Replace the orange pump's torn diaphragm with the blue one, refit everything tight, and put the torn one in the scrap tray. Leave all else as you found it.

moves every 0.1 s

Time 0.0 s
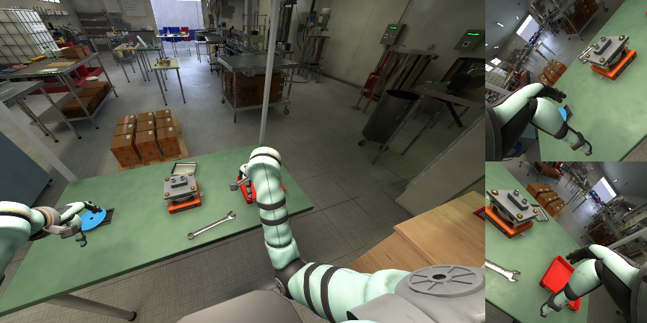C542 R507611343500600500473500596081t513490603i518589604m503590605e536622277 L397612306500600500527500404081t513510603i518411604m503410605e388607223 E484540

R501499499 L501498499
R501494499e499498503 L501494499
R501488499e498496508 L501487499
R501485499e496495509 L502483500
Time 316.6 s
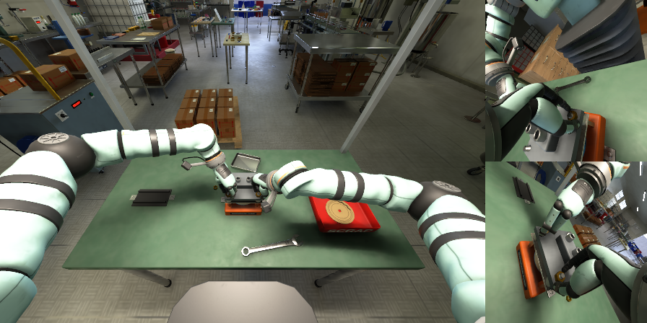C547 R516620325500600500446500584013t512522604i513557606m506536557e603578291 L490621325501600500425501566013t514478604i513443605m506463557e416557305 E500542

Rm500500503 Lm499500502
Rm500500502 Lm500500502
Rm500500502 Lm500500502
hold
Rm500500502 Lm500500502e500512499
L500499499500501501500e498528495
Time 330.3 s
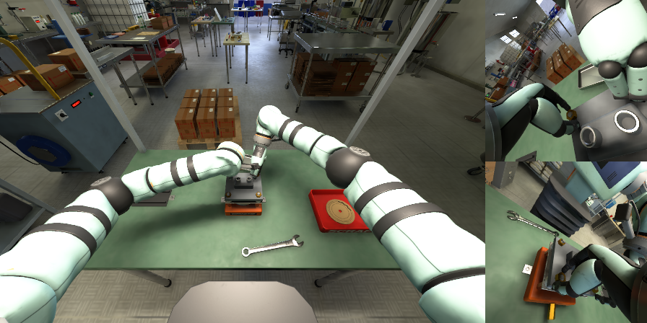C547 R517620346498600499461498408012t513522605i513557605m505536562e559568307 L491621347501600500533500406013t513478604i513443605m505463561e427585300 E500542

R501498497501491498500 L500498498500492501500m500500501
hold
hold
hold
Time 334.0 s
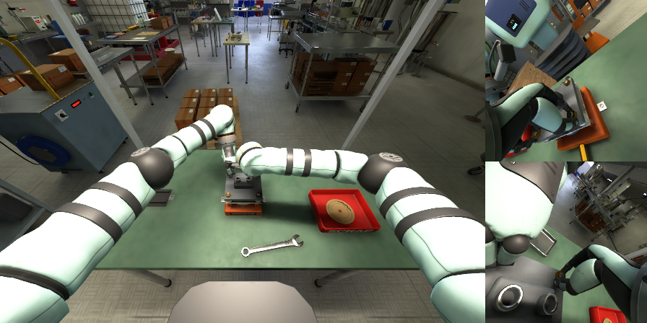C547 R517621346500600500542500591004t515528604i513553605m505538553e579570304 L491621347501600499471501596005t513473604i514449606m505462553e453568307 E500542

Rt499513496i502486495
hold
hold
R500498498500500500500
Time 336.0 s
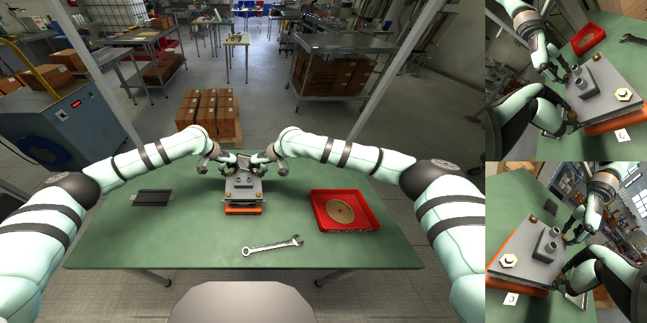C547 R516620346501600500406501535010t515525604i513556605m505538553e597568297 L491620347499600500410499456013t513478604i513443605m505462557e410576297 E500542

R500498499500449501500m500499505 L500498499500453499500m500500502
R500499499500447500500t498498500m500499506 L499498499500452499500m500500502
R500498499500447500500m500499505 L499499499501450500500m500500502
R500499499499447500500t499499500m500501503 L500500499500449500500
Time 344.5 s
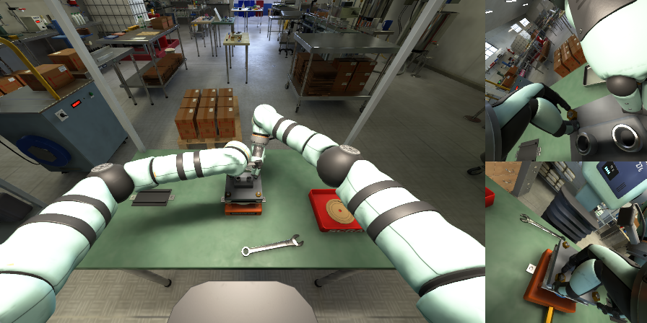C547 R517620346500600500469500405012t513522604i513556605m505536562e556567307 L491620347500600500540500408012t512478604i513443605m506464562e428577304 E500542

Lt501500500
hold
hold
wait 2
Lt500500501
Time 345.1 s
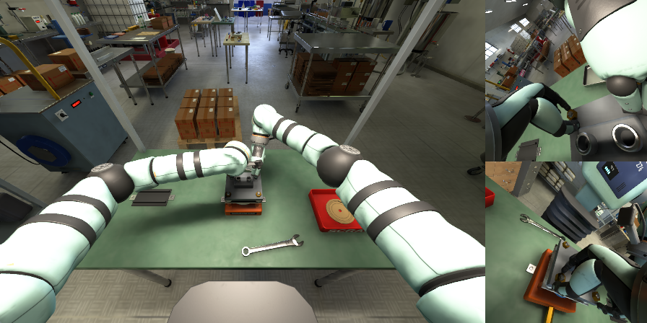C547 R517620346500600500469500405012t513522604i513556605m505536562e556567307 L491620347500600500540500408012t513478604i513443605m506464562e428577304 E500542

hold
hold
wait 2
R500499498t499504500i500496500 Lt500494500i500505500
hold
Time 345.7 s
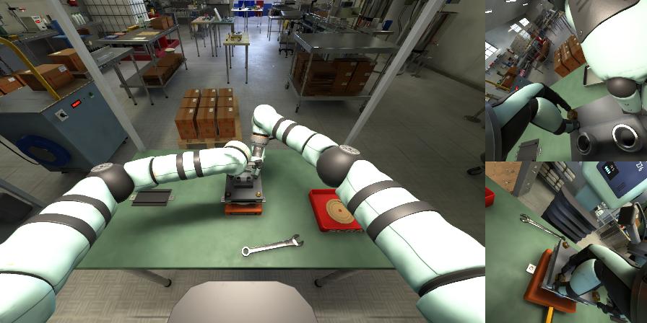C547 R517620346500600500469500405010t513523604i513555605m505536562e555567307 L491620347500600500540500408009t513476605i513445605m506464562e428577304 E500542

Rt500504500i500495500 Lt500494499i500505500
Rt500501500i500499500 Lt500495498i500503499
Rt501505498i501495498m500500499 L500499499t501490497i501508498m500499499
R500498498500502500500t501510497i501491497m500500497 L500499499500502500500t501485495i502513495m500500497
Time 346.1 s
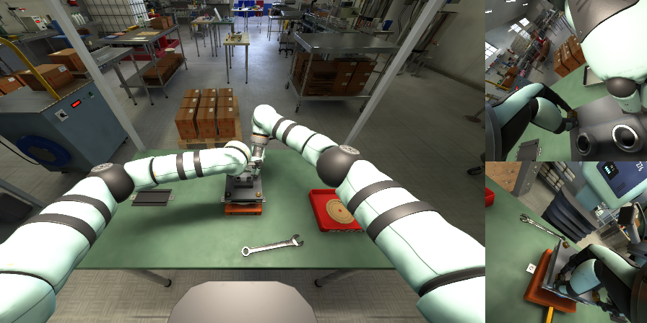C547 R517620346500600500468500405007t513525604i513551605m505536562e555567307 L491620347500600500540500408005t513473605i513448605m506463562e428577304 E500542

R500498498500512500500t501508498i501494498 L501498499500512500500t502483495i503515495
R500498497500525500500i501494498m500500497 L500498499500525500500m500500497
R500498497501538500500t501508498m500500497 L500498499500537500500i502514495m500500497
R501498497501548500500t501510497 L501498500500547500500t502484494
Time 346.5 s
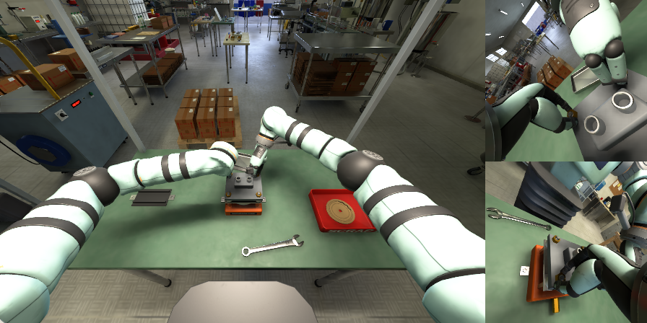C547 R517620346501600500430501429006t512525604i514550604m505537558e568570306 L491620347500600499496499400004t513472605i513448605m506464558e420577301 E500542

R501498497500552501500t502512497i501493498m500500497e554509487 L501498500500551499500m500500497e468492490
R500498498500553501500t503513496i501492497 L500498500500551499500
R499498498501553501500t504514496i501490497m500500498 L501498499500550499500
R500498498501553501500t505515495i502489496m500500498 L501498499500548499500m500500498
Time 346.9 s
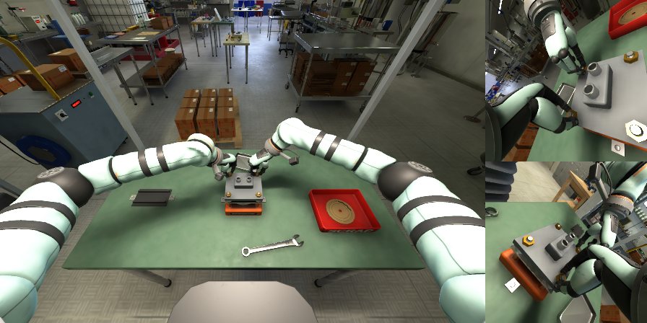C547 R516620346502600500400502502005t511526604i513550604m505537555e590572299 L491621347499600500428499431004t513472604i513448605m506463555e409573298 E500542

R500498498501551501500i502488496 L501498498500546499500
R500498499501548501500t505514496m500501498 L502498497500546499500
R501498499501546501500 L502498497500549499500m500499499
R501498499501545501500 L501498497500552500500
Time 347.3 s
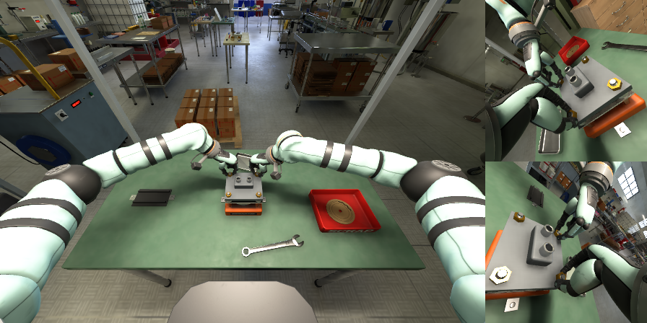C547 R517620346501600500426501567005t512527604i513552605m505538553e599568296 L491621347500600499400500496004t513472604i513448605m506463554e412573299 E500542

R501498499501547501500 L501498497501553500500
R501498499501550500500 L501498498500553500500
R501497498501552500500 L500498497500553500500
R501497498501552500500 L500498497501552500500
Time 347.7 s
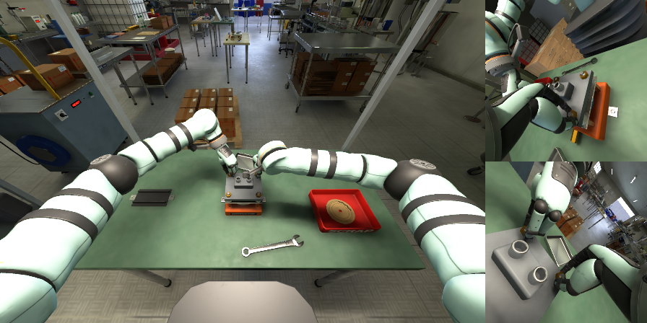C547 R517620346499600499493501600004t514528604i513552605m505538553e592571299 L491621347501600500428501569004t513472604i513448605m506462553e431572305 E500542

R500498497501548499500 L500498497501549501500
R500498497501542499500 L500498497501542501500
R500497497501525499500t500511496i502485495 L499498497501525501500
L499498497500509502500t499485495m500500499
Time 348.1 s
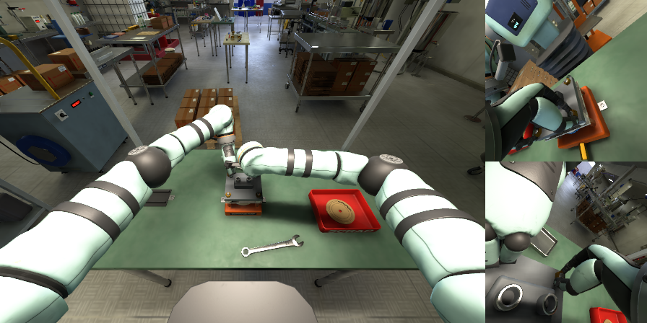C547 R516620346499600500541500591004t515528604i513553605m505538553e579571303 L491621347502600499470501595004t515472604i513448605m506462553e451567307 E500542

R500498498
hold
Ri503484494
hold
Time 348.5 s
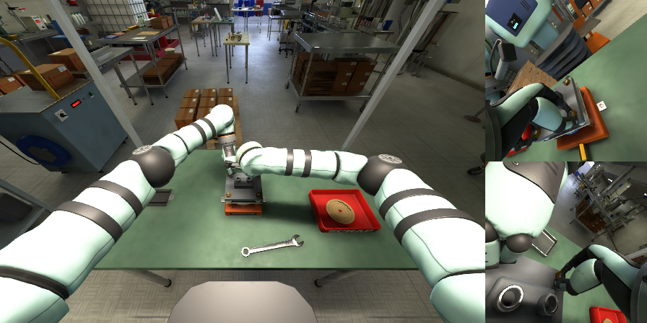C547 R517621346500600500541500591004t515528604i513553605m505538553e579571303 L491621347500600499470501595004t514472604i513448605m506462552e454567307 E500542

hold
R500498498500500500500
hold
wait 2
Rt499510497i502485495 Lt499486495
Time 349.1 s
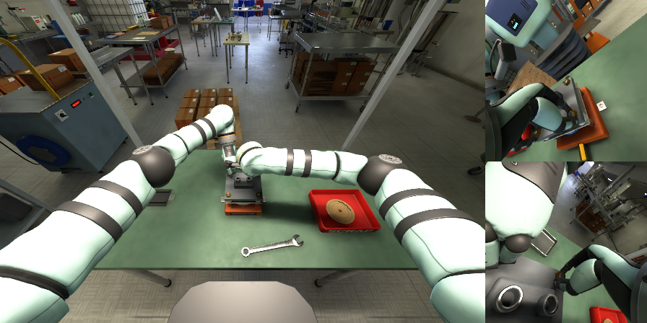C547 R516621346499600500541500591004t515528604i514552605m505538553e579571303 L491621347500600499470501595004t514472604i513448605m506462552e454567307 E500542

Rt499505499i500493498 Lt499493498i501507498
R500497498500498499500t500499500i500501500 L499498497501498500500t501500500i500499500
R500497498500488499500 L499497497501488500500t500501500
R500497498500476499500t500498500i500501500 L499497497500476500500t500502500i500499500
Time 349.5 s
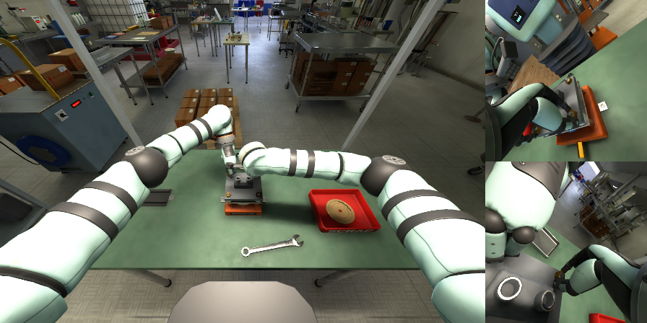C547 R516620346500600500529500596007t515527604i513555606m505538553e581571303 L491620347500600500458500591007t514474605i513446605m506462552e450568307 E500542

R500497499500463500500t500498500i500501500 L499497497500463500500t500502500i500498500
R500497499499453500500t500498500i500501500 L500497497500453500500t500503500i500497500
R500497499500449500500 L500497498500449499500
R500498500500449500500i501500499 L500498498500447499500t501501499i500499500
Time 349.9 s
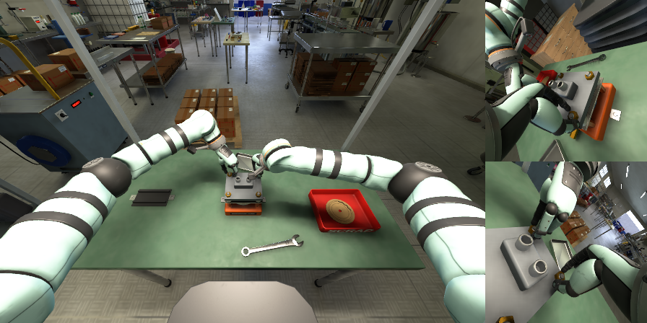C547 R517620346501600500460501591010t514525604i513556606m505538553e594571298 L491620347499600500409499541012t513477605i513443605m506462552e427573305 E500542

R500499499499451500500t500499500m500500501 L500499498500447499500m500500501e455503485
R499499499499453501500t499498500i500501500m500499504 L500498499500447499500t500501500m500501505
R499498499500455501500i499500500 L500498500500449499500m499501507
R500498498500455501500m500499504 L500498500500452499500m499501506
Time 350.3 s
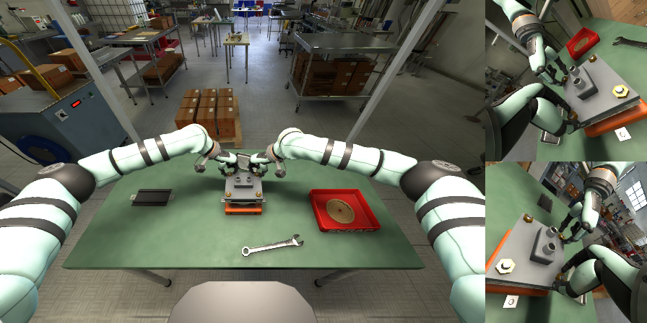C547 R516620346501600500410501543011t514523604i513557605m505537556e598568297 L491620347499600500407499464012t514478604i513443605m505464558e410571299 E500542

R500499498499452500500m500500504 L500498500500454499500t499500500m500500502e492496497
R500499499499449500500t499499500m500500504 L500498500500454500500m500500502
R500498499499447501500m500500504 L499499500500453500500m500500502
R500498499500447501500m500500502 L499499500501451500500
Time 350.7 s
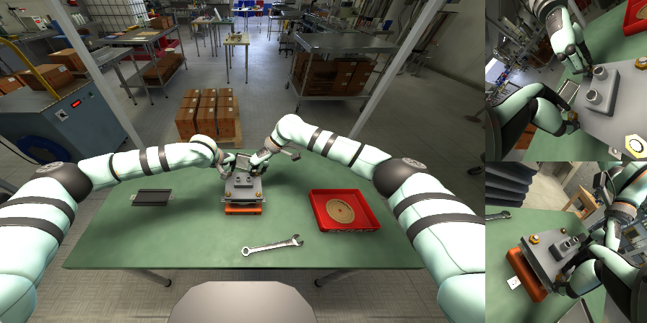C547 R516620346500600500406500467011t513522604i513557605m505536561e587571301 L491620347500600499453499412012t513478604i513443605m505464560e409571299 E500542

R500499499500447500500m500500502 L500499499501449501500m500500502
R501499499500447499500 L500499498500448501500
R501499499501451499500 L500500498500452501500m500499501
R500499498501458499500 L500500498501459501500
